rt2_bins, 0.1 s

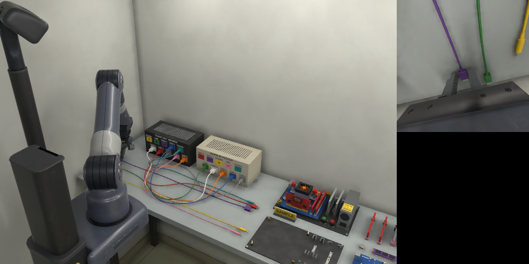R 468 349 814, 0 26 -97, -100 -1 0, 27. Base. Camera -652 -841 1825, 74 47 -48, 54 -84 -1

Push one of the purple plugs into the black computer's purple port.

0 128 128 128 128 128 128 253 128 128 128
